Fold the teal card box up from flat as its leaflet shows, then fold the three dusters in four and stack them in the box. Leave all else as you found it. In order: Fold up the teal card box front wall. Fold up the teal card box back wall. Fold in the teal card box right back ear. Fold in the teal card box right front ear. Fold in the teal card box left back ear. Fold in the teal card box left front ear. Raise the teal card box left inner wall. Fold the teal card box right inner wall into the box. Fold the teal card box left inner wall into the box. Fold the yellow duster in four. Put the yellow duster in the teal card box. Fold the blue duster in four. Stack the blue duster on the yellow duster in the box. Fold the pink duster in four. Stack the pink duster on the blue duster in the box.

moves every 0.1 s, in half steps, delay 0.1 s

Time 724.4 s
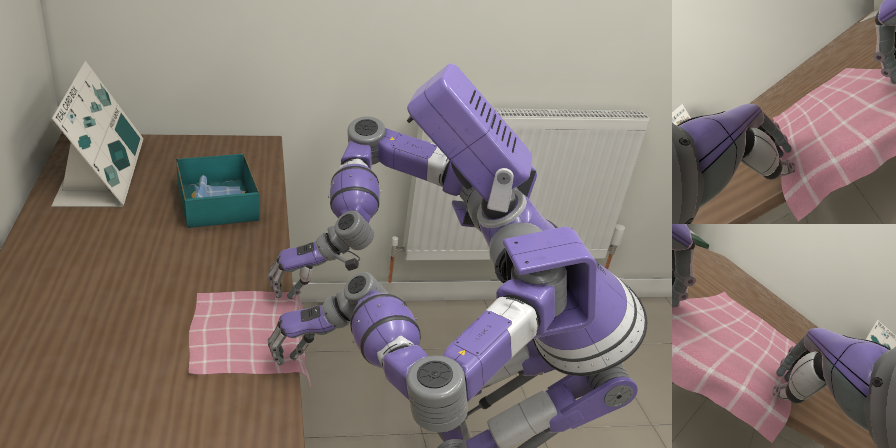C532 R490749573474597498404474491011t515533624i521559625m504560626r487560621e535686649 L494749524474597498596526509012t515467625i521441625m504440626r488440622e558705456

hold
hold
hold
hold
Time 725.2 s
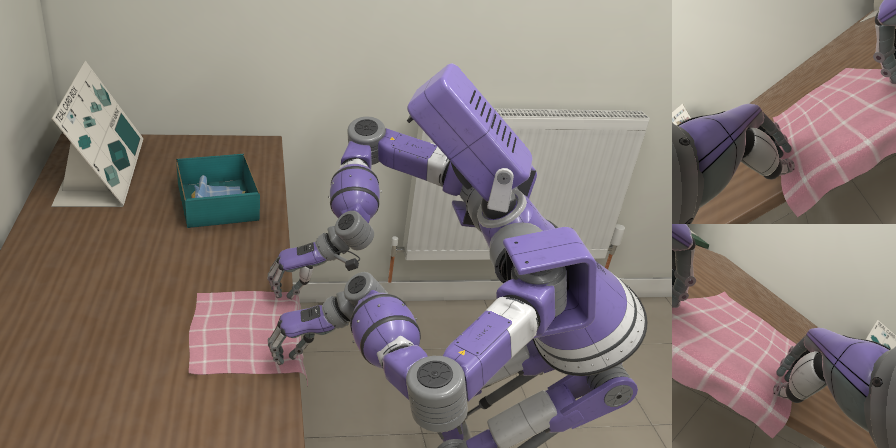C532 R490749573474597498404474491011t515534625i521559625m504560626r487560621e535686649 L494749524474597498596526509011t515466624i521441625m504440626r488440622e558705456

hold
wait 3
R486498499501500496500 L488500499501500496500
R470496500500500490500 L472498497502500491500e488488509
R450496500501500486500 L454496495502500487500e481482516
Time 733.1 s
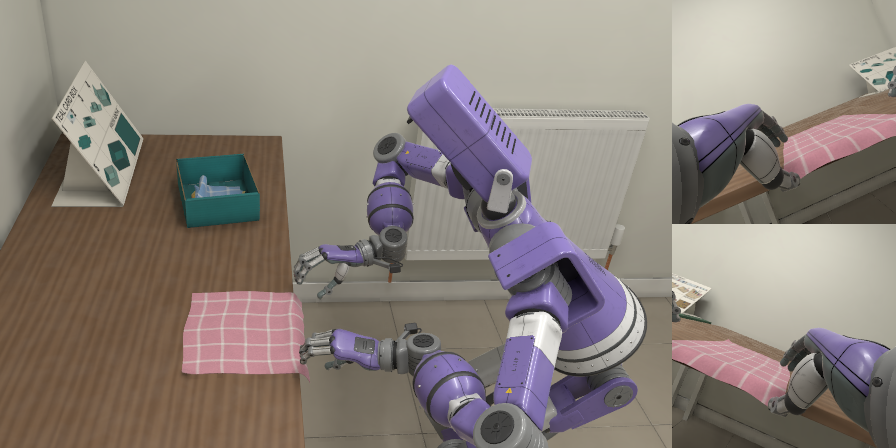C532 R505748580439571464426433493052t515513624i521580625m504580625r487581622e556707670 L511748521434571524574567507052t515487625i521420625m504419626r488420622e587715442

hold
hold
R500506500499498504500 L500506500498500506500
R502514501499498512500 L499514502498500513500
R503524500497500520500 L500522503500500520500
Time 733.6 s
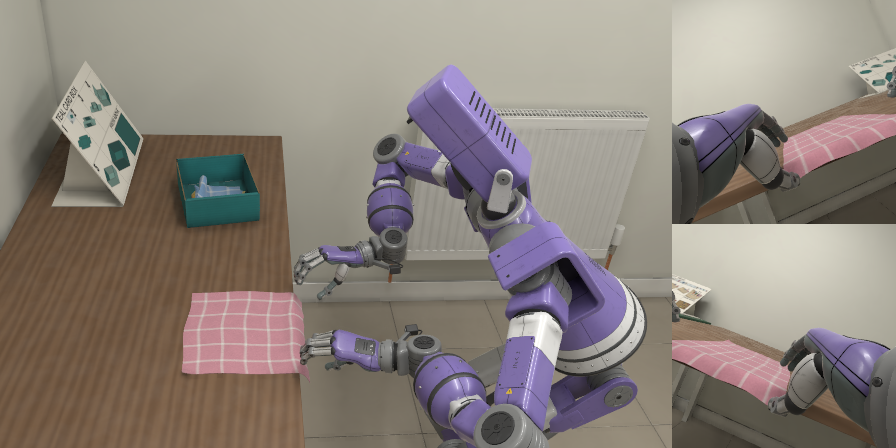C532 R505749580439570463427432493052t515513624i521580625m504580625r487581622e556707670 L510749521433570524573568507052t515487625i521420625m504419626r488420622e587715442

R501528498498500526500 L500528503499500524500
R498530499498500526500 L499530502498500526500
R496528499496500525500e490530480 L495528504498500526500
R490524497498500523500 L488524503498500523500
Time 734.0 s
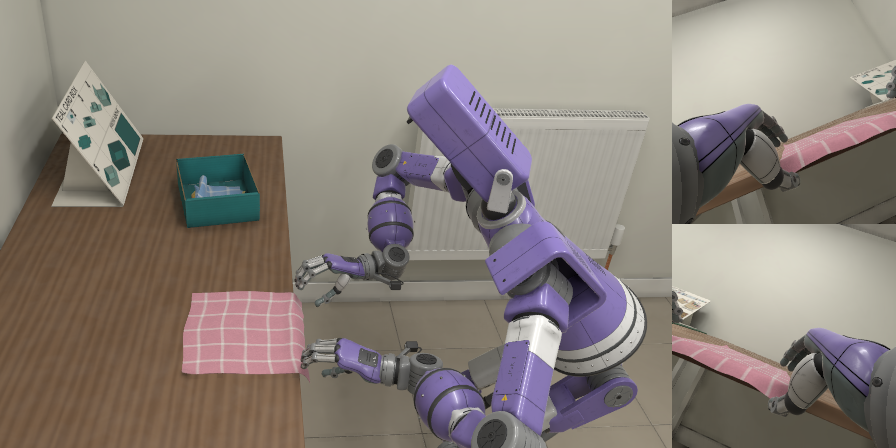C532 R504754580428558462439421494052t515513624i521580625m504580625r487581622e556714668 L510754521422558523561579506052t515487625i521420625m504419626r488420622e588722444

R484522495498500519500 L480522503497500520500
R477516498499500514500 L477516500499500514500
R474508498498500509500 L476510499500500507500
R471504498499500504500 L472504497499500504500e481502508
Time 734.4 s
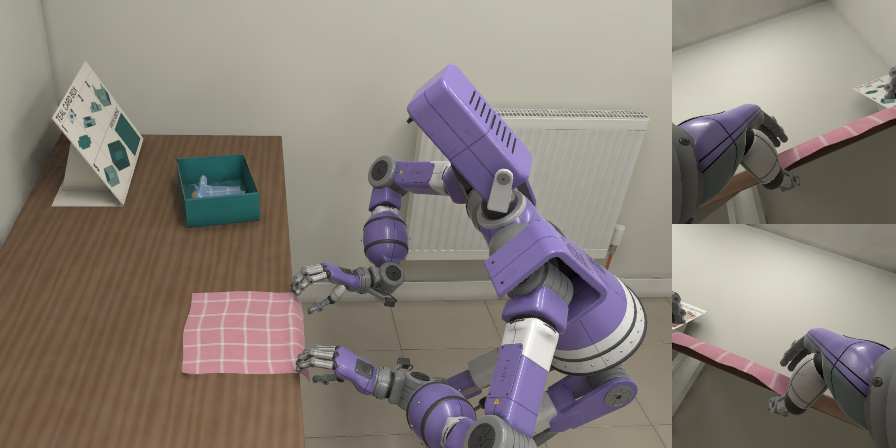C532 R501758579421547461451413495052t515513624i521580625m504580625r487581622e554719664 L506758522415547523549587505052t515487625i521420625m504419626r488420622e586728448

R472502497 L472502497
R477500498 L477500498
R484498498 L484500498
R491500498 L490498500
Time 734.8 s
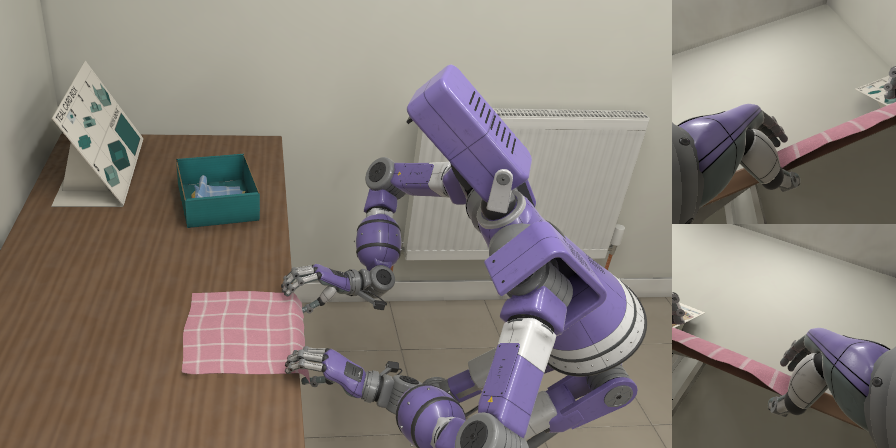C532 R495758579420545461453412495052t515513624i521580625m504580625r487581622e552720662 L501758521414545523547588504052t515487625i521420625m504419626r488420622e583728449

R497500500
L500500500
hold
hold
hold
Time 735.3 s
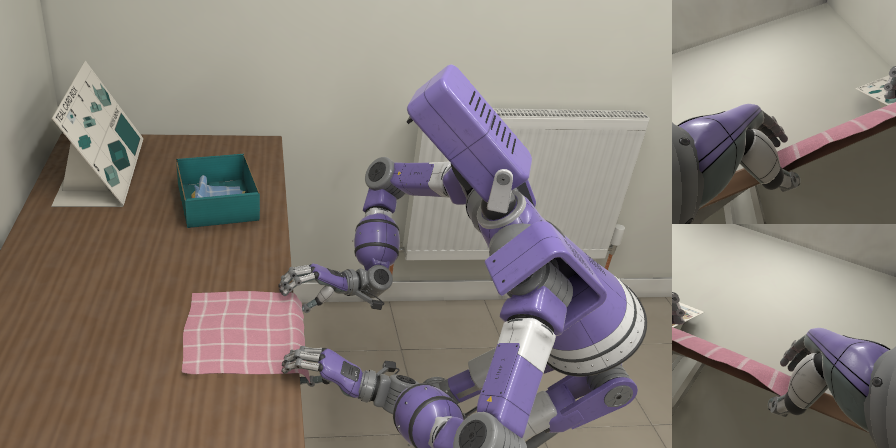C532 R494758579420545461453412495052t515513624i521580625m504580625r487581622e552719662 L500758521414545523547588504052t515487625i521420625m504419626r488420622e583728449

R500498500 L500496500
R501494498500500503500 L503492500
R501490498 L503488500502500501500
R503486500e497490500 L503486500
R504484501 L504484501
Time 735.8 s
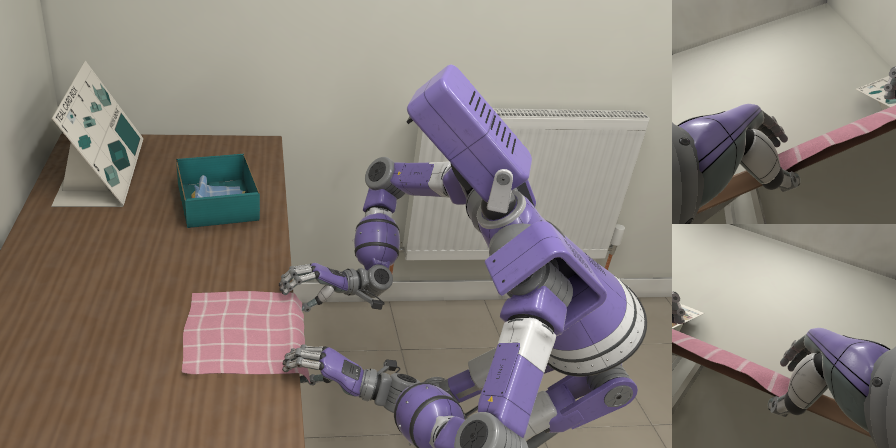C532 R495756578419544461454412495052t515513624i521580625m504580625r487581622e552718662 L500756521414545523547588505052t515487625i521420625m504419626r488420622e583727449

R504484501 L504484501
R502484501 L503484500
R502484501 L503484500
R503484500 L503484500
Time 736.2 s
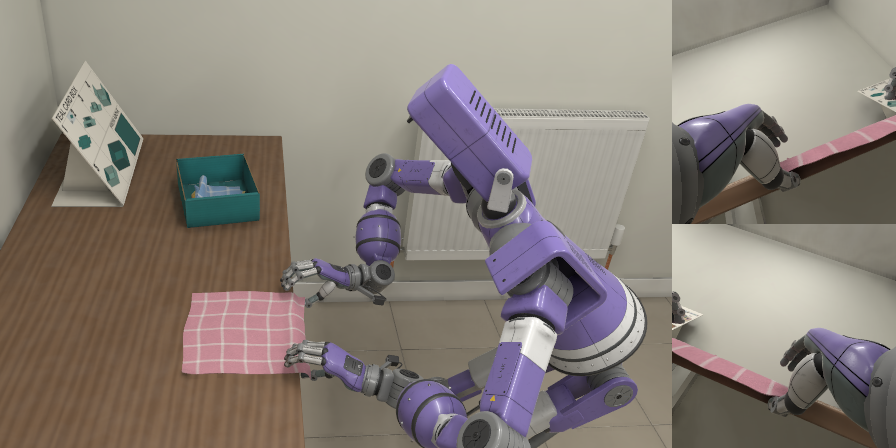C532 R495753579419544461454412495052t515513624i521580625m504580625r487581622e552717663 L501753521413545523547588505052t515487625i521420625m504419626r488420622e584726448

R503484500 L502484501
R502486501 L502486501
R500492500 L500490500
R500496500
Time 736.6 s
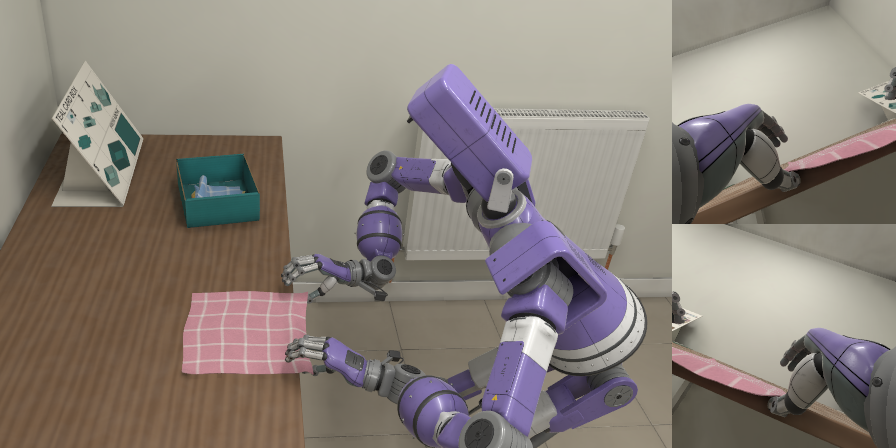C532 R496750579419544461454412495052t515513624i521580625m504580625r487581622e553716664 L501750521413545523547588505052t515487625i521420625m504419626r488420622e584725447

hold
hold
hold
Rt500506500i500495500m500495500r500495500 L502502501t500494500i500505500m500506500r500505500
R503502500 L503502500
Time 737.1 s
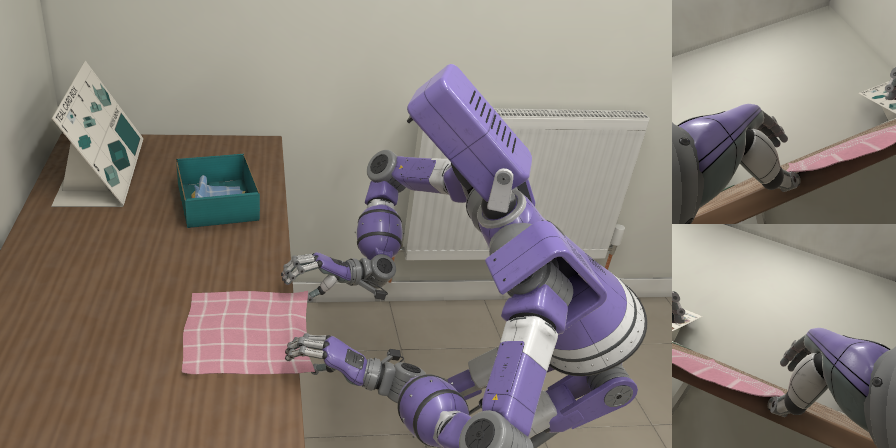C532 R496750579419544461454412495050t515514624i521579625m504579625r487580622e553716665 L501750521413545523547588505050t515485625i521421625m504421626r488421622e584725447

Ri500495500m500495500r500495500 L503502500i500505500m500506500r500505500
R503502500t500504500i500495500m500495500r500495500 L503502500t500496500i500505500m500506500r500506500
R503504500t500504500i500495500m500495500r500495500 L503504502t500496500i500505500m500506500r500506500
Ri500495500m500495500r500495500 Lt500496500i500505500m500506500r500506500
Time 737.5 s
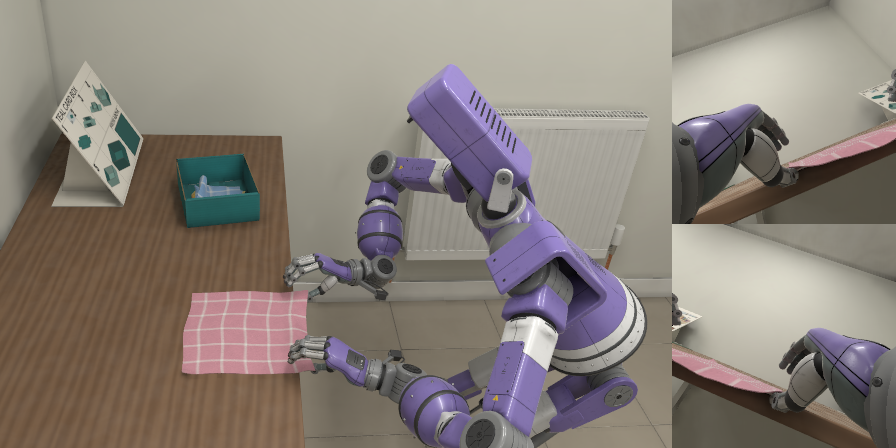C532 R496750579419544461454412495038t515520624i521573625m504573625r487573622e553716664 L502750521413545523547588505037t515480625i521427625m504428626r488427622e584725447

R503502500t500504500i500495500m500495500r500495500 L503502500t500495500i500505500m500506500r500506500
R502502501i500495500m500495500r500495500 L503502500t500495500i500505500m500506500r500506500
R504504501t500504500i500495500m500495500r500495500 L503504500t500495500i500505500m500506500r500506500
R502504501500502500500t500504500i500495500m500495500r500495500 Lt500495500i500506500m500506500r500506499
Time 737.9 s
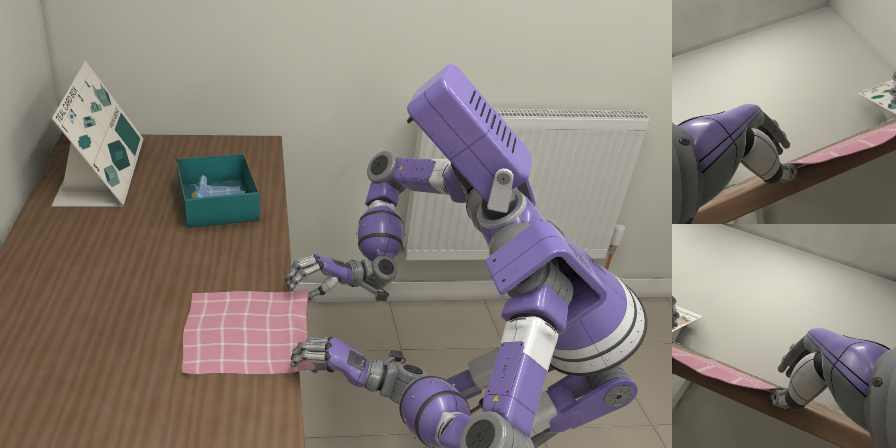C532 R497751579419544461454412495026t515524624i521566625m504566625r487566622e553716664 L502751521413545523547588505023t515474625i521434626m504437626r488436622e585725447

R503502500t500504500i500495500m500495500r500495500 L503502500t500495500i500506500m500506500r500506499
Rt500504500i500495500m500495500r500495500 L503502500t499495500i500506500m499506500r500506500
R503502500t500504500i500495500m500495500r500495500 L503504500t499494500i500506500m499506500
Rt500504500i500494500m500495500r500495500 L503504500t500494500i500506500m500506500r500505500
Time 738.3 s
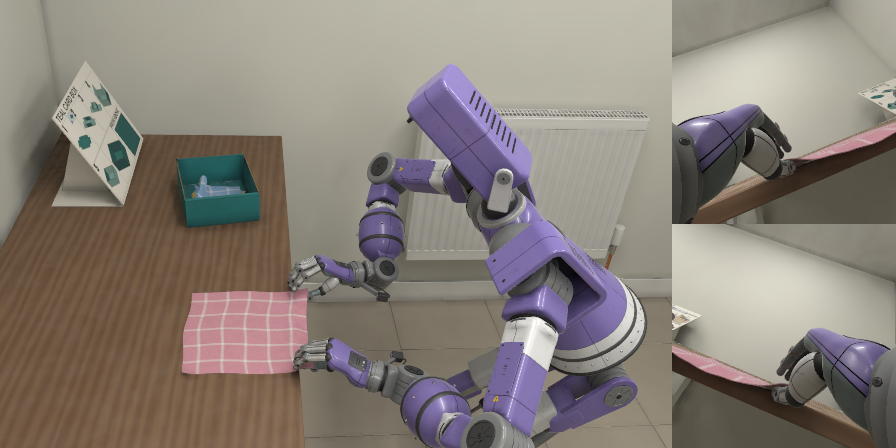C532 R497751579419544462454412496017t515528624i521560626m504560625r487561622e553717664 L503751521413544523547588505011t515468625i521441626m504444626r488443622e585725447

R502504501t500505500i500494500m500495500r500495500 Lt500494500i500506500m500506500r500505500
R503502502t500505500i500494500m500495500r500495500 L503502502t500494499i500506499m500507499r500505500
R504502501t500505500i500494500m500495500r500495500 L503504502t500494499i500507499r500505500
R503502500t500505500i500494499m500495500r500495500 Lt500494500r500505500
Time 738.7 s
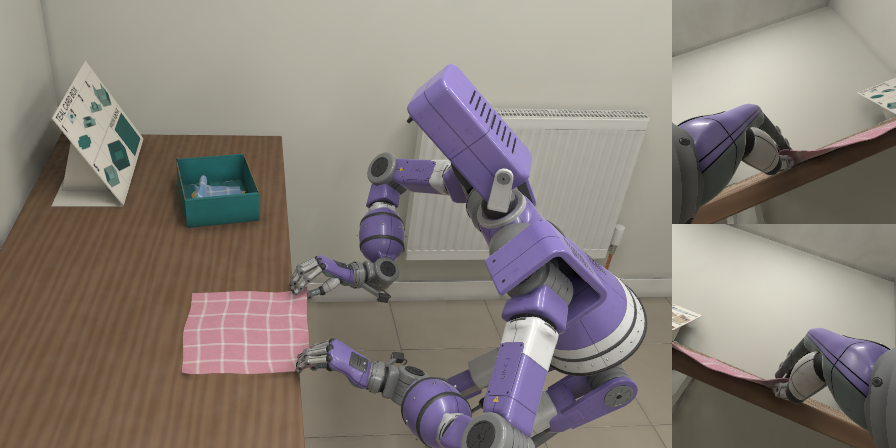C532 R498752579419544462454412496003t515535624i521552626m504553626r487553622e553717664 L503752522413545523547588505000t515462625i521448626m504452626r488449622e585726447

R503504500t500505500i500494499m500494500r500495500 L503502500497500500500i500506499
Rt500505500m500495500r500495500 L503502500t501491497i499506498m501503499
Rt500506500 L503502500500500500500t502479492i498514495m501507497
Rt500509497i499495498m500497498 Lt504468485i497520491m501510495
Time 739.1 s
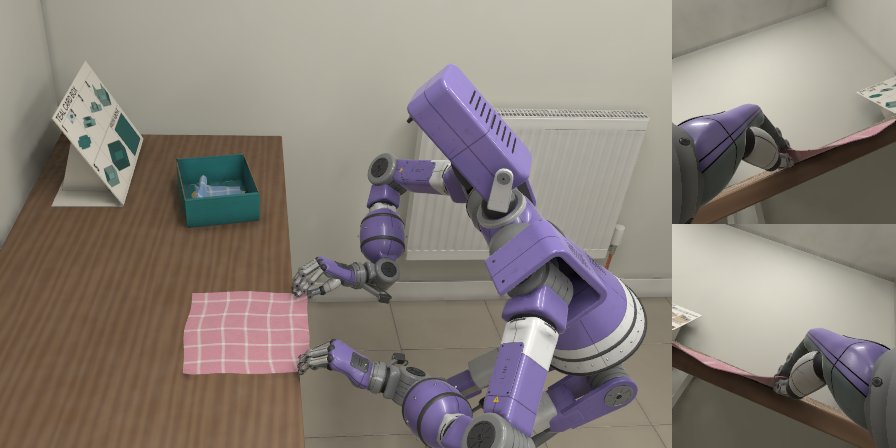C532 R498752579419544462454412496000t515536626i521549625m504549627r487548622e554718664 L504752522413545522547588504000t515462625i521449626m504453626r488453622e585726447

Rt502522492i498488495m500493496 Lt505464482i498522490m501510494
Rt504533485i497482491m501489494
Rt505537482i498480490m502489494
hold
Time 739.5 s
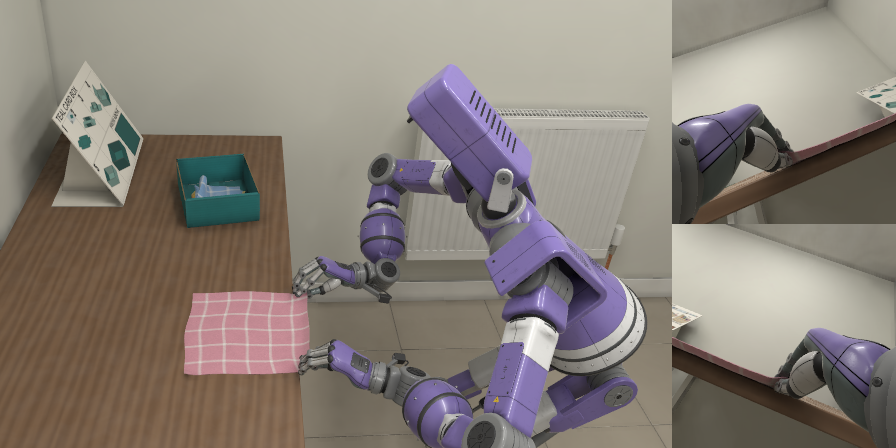C532 R498752579419544462454412496000t514539625i522548625m502547626r487547622e554718664 L504752522413545523547588504000t514459625i521450626m505453625r488453622e585726447

Rt505534483
hold
hold
hold
hold
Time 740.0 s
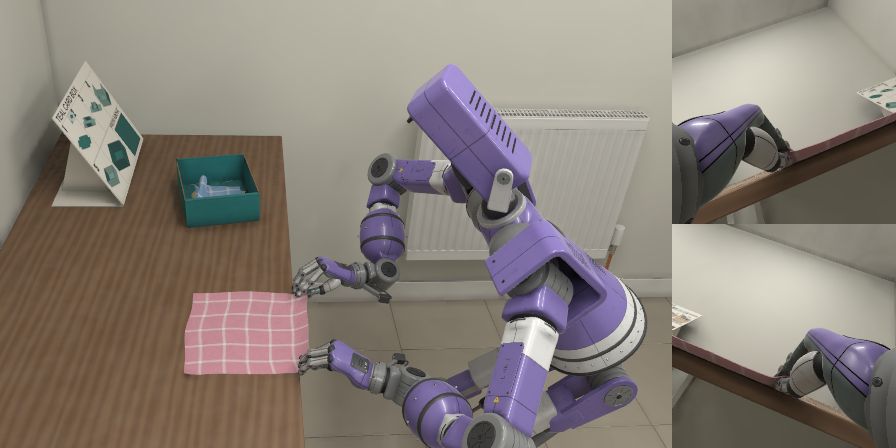C532 R498752579419544462454412496000t514539625i521548625m502547626r487547622e553718664 L504752522413545523547588504000t514459625i521449626m505453626r488453622e585726447

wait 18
R494494501500500493500 L494492498500500493500
R490486500501500486500e496474509 L488484499501500486500e492478491
R484476501502500477500 L483476500501500478500t505467483e488470489
R483472500503500470500 L480472500503500472500e487464488
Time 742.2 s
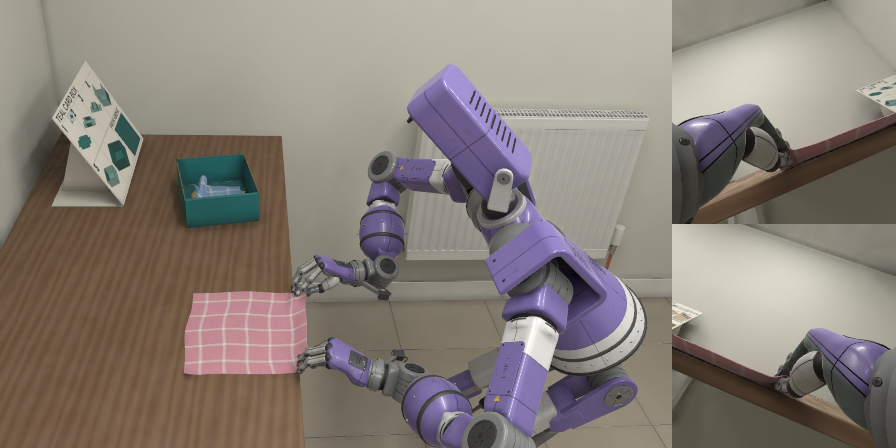C532 R497751579421548462449414496000t514539625i521548625m502547626r487547622e553715665 L503751521416549523551586505000t514459625i521449626m505453626r488453622e585724447

R483472500502500467500 L481470498504500468500
R483472500502500467500 L482472497504500465500
R483476500502498467500 L484476498502500467500
R481476498502498467500 L482478497502500467500
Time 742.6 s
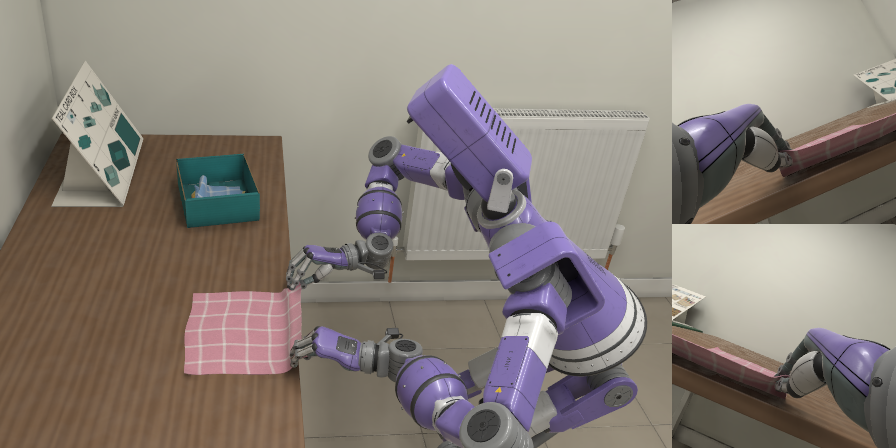C532 R494746579436567463429430494000t514540625i521549625m502547626r487547622e553704668 L499746521430567524571571507000t514459625i521449626m505453626r488453622e581715444

R484478498504500468500 L484480498502500467500
R484480498505500466500e488450496 L484480498504500465500
R483482500504500465500e488450493 L484482498504500465500
R483482500504500465500e489450494 L481482498502500467500
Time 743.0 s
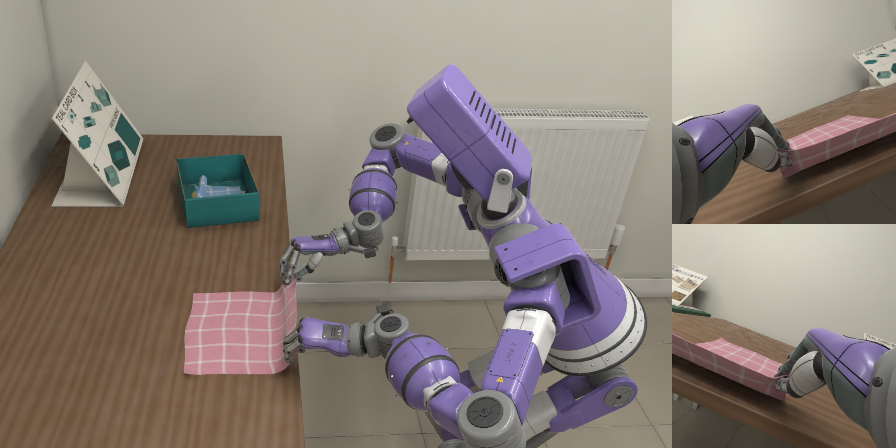C532 R491742578452580464416446492000t514540624i521549625m502547626r487547622e552697669 L496742521446580526584554508000t514459625i521448626m505453626r488453622e578709444

R483484500502500467500e489450492 L483484500502500467500
R483484500504500468500e487454488 L484484498502500467500
R484484498505500466500e485454484 L484484498502500467500
R484484498504500465500 L484484498502500467500
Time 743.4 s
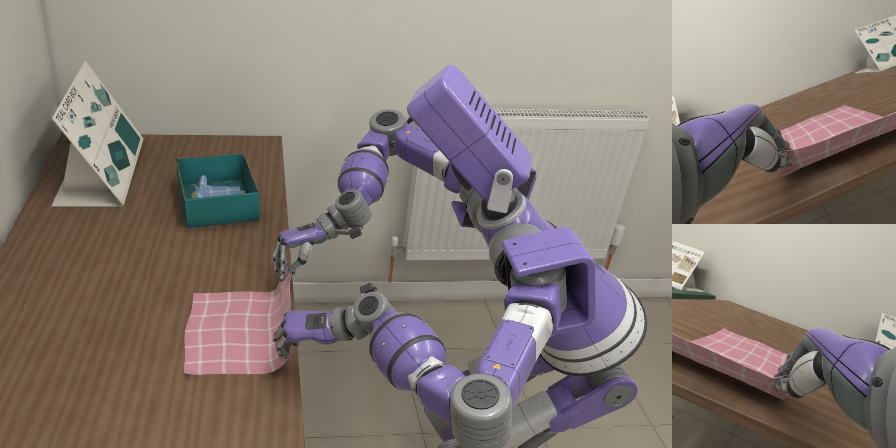C532 R488739578472590466406468491000t514540624i521549625m502547626r487547622e549687667 L493739521466590528594533509000t514458624i521448626m505452626r488453622e573702445

R483486500502502467500 L484486498504500465500
R486488499504502468500 L484488498502500467500
R487488498503500472500 L486488499502500474500e476476515
R491492498502500481500 L491492498502500481500e484480511
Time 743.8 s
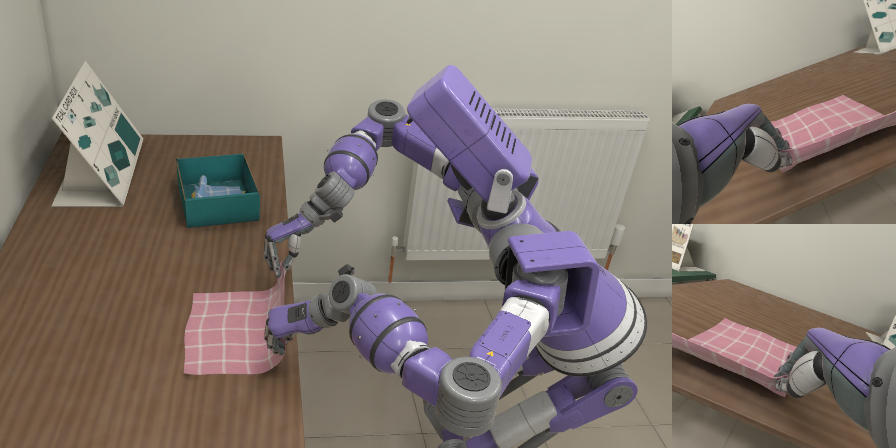C532 R485736578497595469401494491000t514540624i521549625m502548626r487547622e545677661 L491736520491595530599507509000t514458624i521448626m505452626r488453622e566694448

R496496499500500490500 L497498500501500488500e491488506
L500500500
hold
hold
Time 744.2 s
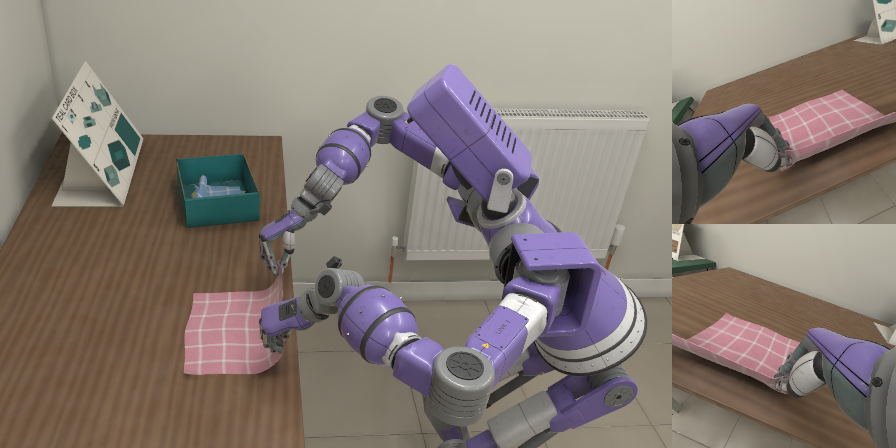C532 R485735578503595469400500491000t514540624i521549625m502548626r487547622e545677660 L490735520498595531600500509000t514458624i521448626m505452626r488453622e564693449

hold
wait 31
B501500500
B509500500
B523500501
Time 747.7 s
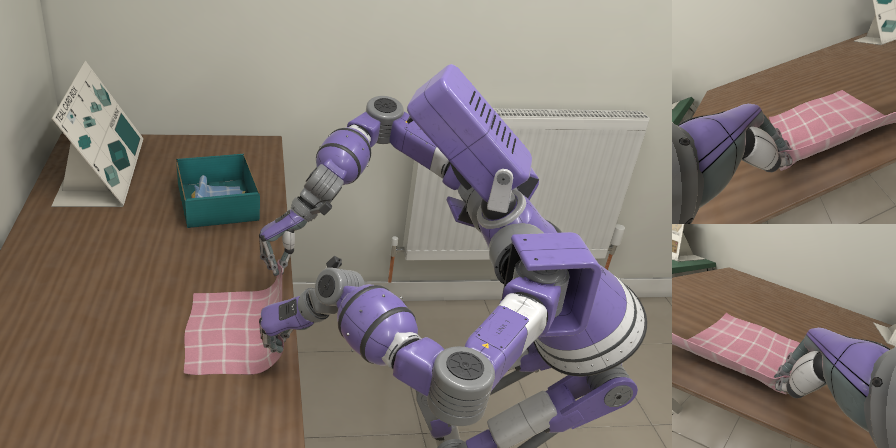C532 R485735578503595469400500491000t514540624i521549625m502548626r487547622e543677660 L490735520497595531600500509000t514458624i521448626m505452626r488453622e563693449

B539499502
B550499502
B555499502
B551500502
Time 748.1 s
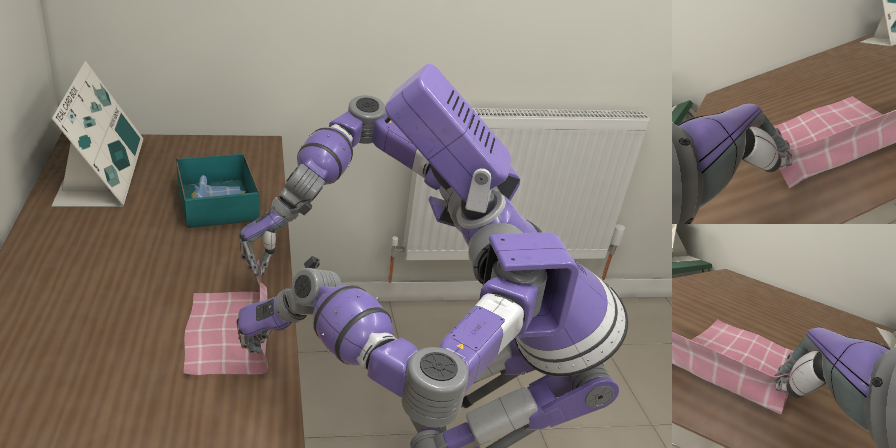C532 R468735576503595469400500490000t514540624i521549625m502548626r487547622e524677658 L473735518497595530600500510000t514458624i521448626m505452626r488453622e545693447

B541500502
B526500501
hold
hold
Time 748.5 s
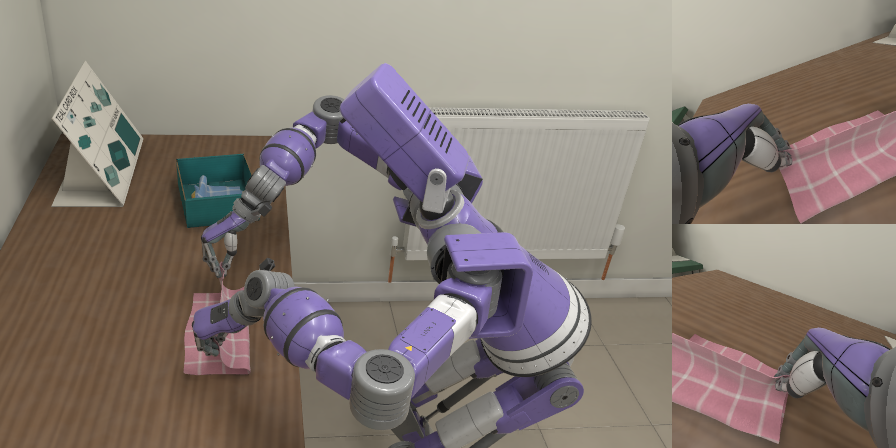C532 R451736573504595469401501490000t514540624i521549625m502548626r487547622e511677657 L457736516498595531600499510000t514458624i521448626m505452626r488453622e533693446

R506496502
hold
hold
hold
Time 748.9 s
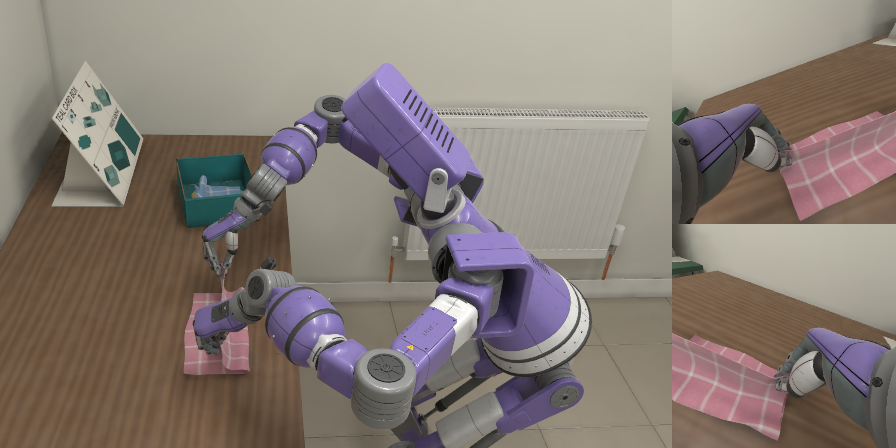C532 R453735574503595469401500490000t514540624i521549625m502548626r487547622e512677657 L459735517497595531600500510000t514458624i521448626m505452626r488453622e534693446

hold
R497504500501500496500 L496504499501500496500
R494512501501500488500 L490512500501500488500
R489518502502500481500 L484518501502500481500
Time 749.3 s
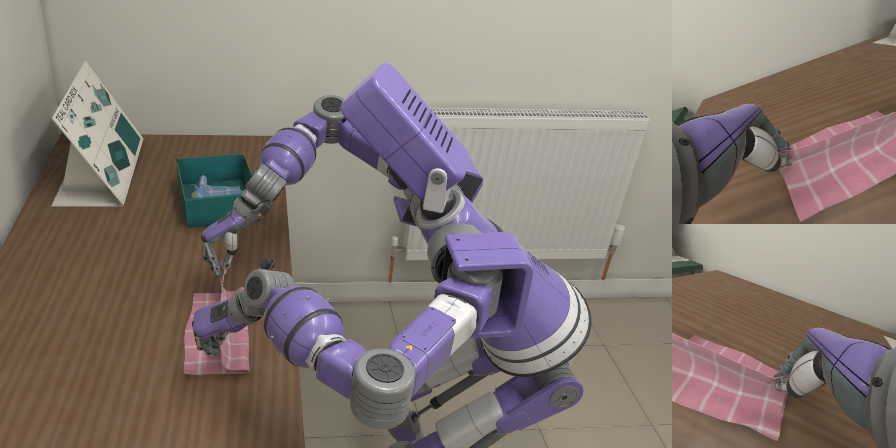C532 R453736574505595469401502490000t514540624i521549625m502548626r487547622e511677656 L458736516499595531599498510000t514458624i521448626m505452626r488453622e532693447

R487522500502500477500 L480522500502500477500
R484522501502502474500 L478524499502500474500
R484524501503502472500 L478524499502500474500
R482524501504500475500 L480524500502500474500
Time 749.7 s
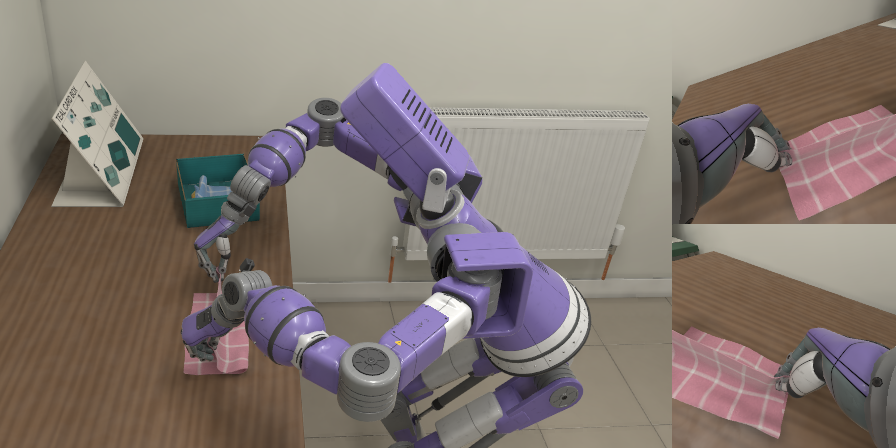C532 R450740574522593471402520491000t514541624i521549625m502548626r487547622e507678651 L455740517516593532598480510000t514458624i521448626m505452626r488453622e526694452

R482522501504500475500 L480524500504500475500
R480524500504500475500 L478524499504500475500
R478524499502500477500 L478524499501500476500
R478524499502500477500 L478524499501500476500
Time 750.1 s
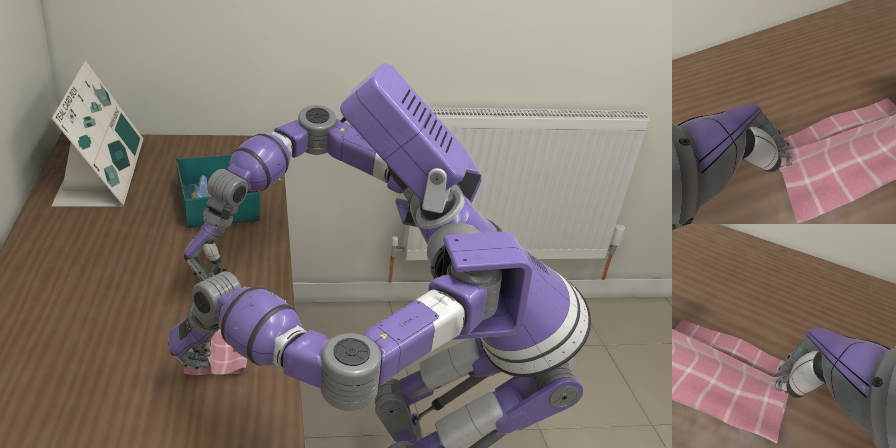C532 R447745574538588473408538491000t514541624i521549625m502548626r487547622e501681643 L451745517533588535592462509000t514458624i521447626m505452626r488453622e519695459

R478522499502500477500 L481522498501500478500
R481520498502500481500 L484518498502500481500
R486514499501500486500e487506468 L490514500502500487500
R492506501e492502481 L494508501500500493500
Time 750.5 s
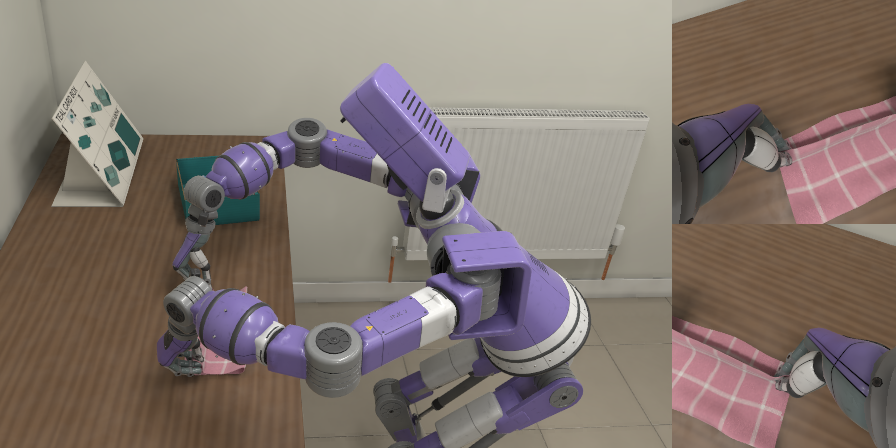C532 R443750574552582474415552492000t514541624i521550625m502548626r487547622e497685635 L448749516546581536585448508000t514458624i521447626m505452626r488453622e514697467

R497500500
hold
hold
hold
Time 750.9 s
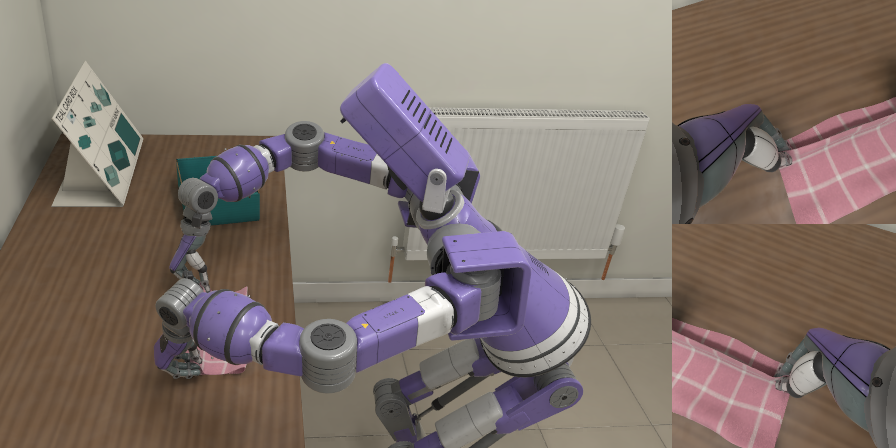C532 R443750574553581474416553492000t514541624i521550625m502548626r487547622e497685634 L448750517547581536584447508000t514458624i521447626m505452626r488453622e513697468

hold
Rt505531485 Lt505469484
Rt503522490i498487494m502495496r500504500 Lt503478490i498515494m499505496r499496500
Rt501504497i499503499m502506498r500510501 Lt502497497i500500499m499493498r499490500
Rt501491500i500506498m501513499r500514501 Lt501510500i500496498m500487500r500487501
Rt501488501i501514500m501512499r501508499 Lt502513501i501491499m501486500r501492500
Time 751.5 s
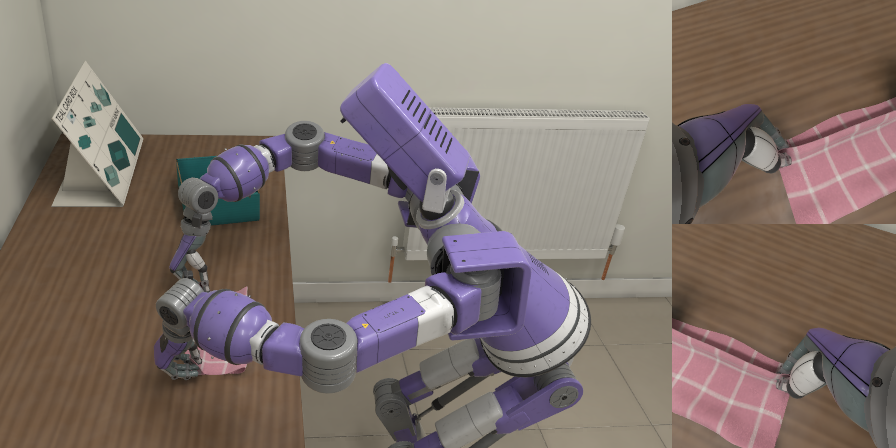C532 R443750574553581474416553492000t514542623i520553626m503553625r487554622e497685634 L447750517547581536584447508000t514458623i521445626m504448625r487446622e513697468

Rt501487502i501512500m501510501r500508499 Lt501514501i500489499r500493500
Rt500494501i500507501m501504501 Lt500506500i500493500m500496500
Rt500499500i500500501 Lt500501500i500498500
Ri500498500r500501500 Lt500498500i500501500m500501500
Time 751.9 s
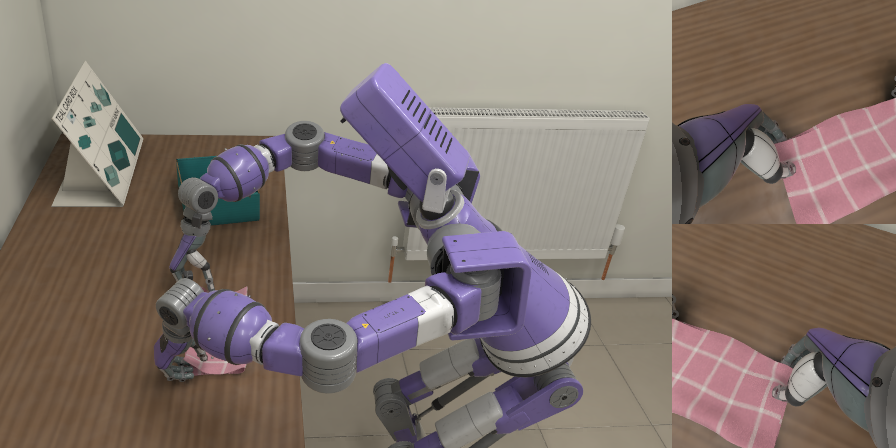C532 R443750574553581474416553492020t515529625i521565625m504564626r487564621e497685634 L447750516547581536584447508020t515471624i521436625m504436625r487437622e513697468

hold
hold
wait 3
R496500499500500507500 L497500500498500506500
R493500500501500516500 L494498498496500515500e508490486
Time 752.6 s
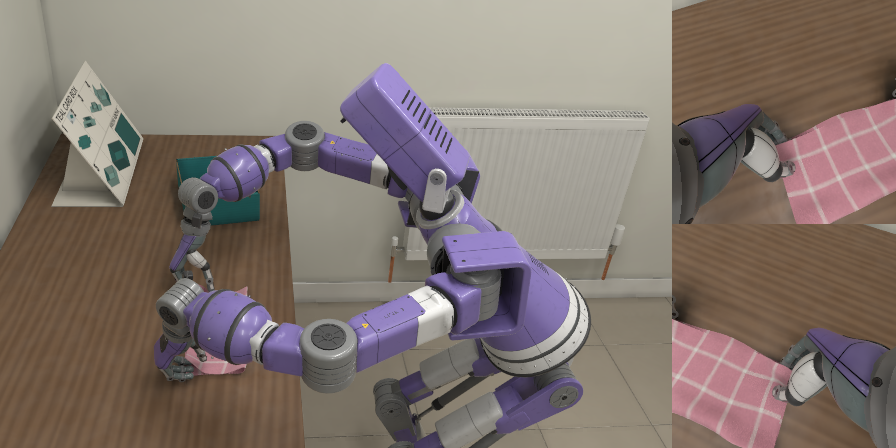C532 R443750574553581474415553492018t515530624i521563625m504563626r488564621e497685634 L447750517547581535585447508018t515469624i521437625m504437625r487437622e513697468

R490500500500498523500 L491498498495502524500
R488500499501498528500 L488498499494502528500
R486500499502498531500 L490502500493502530500
R486500499503498532500 L488500499493502532500
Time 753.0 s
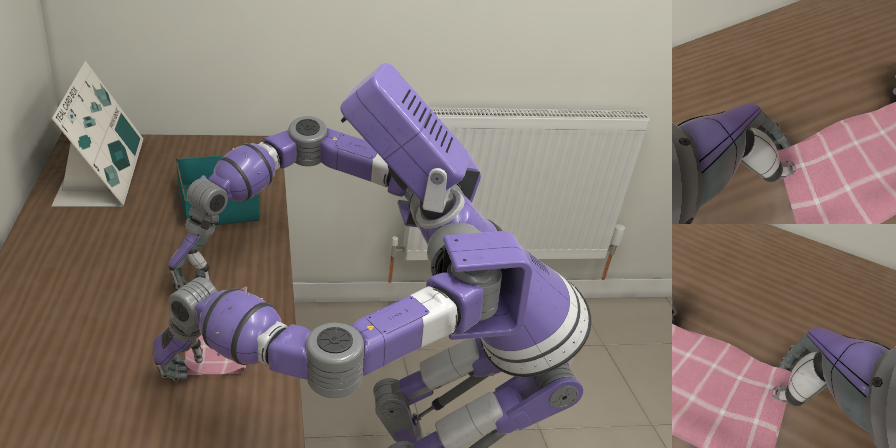C532 R439750574535590475406534491018t515530624i521563625m504563626r488564621e499683639 L444750516530590531593466509018t515469624i521437625m504437625r487437622e517696463

R488500499502500534500 L488502499493502532500
R491502498502500534500e511486518 L488502499492502531500
R488502499503500532500e509488512 L488502499492500531500e516502482
R486502499504498531500e504494508 L486500499490500533500e512500487
